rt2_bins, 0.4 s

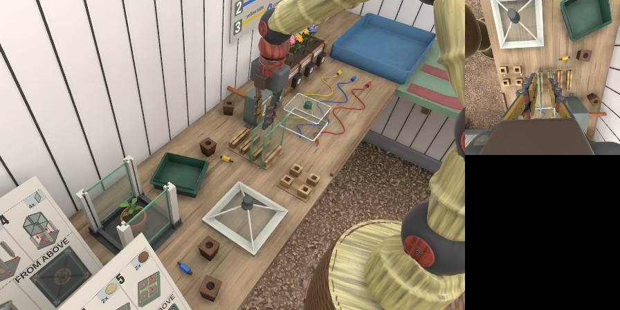R 476 -327 227, 0 1 -100, 97 -25 0, 23. Camera 290 434 879, 23 -65 -72, -92 -38 5

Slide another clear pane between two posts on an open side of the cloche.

0 106 81 108 128 128 128 211
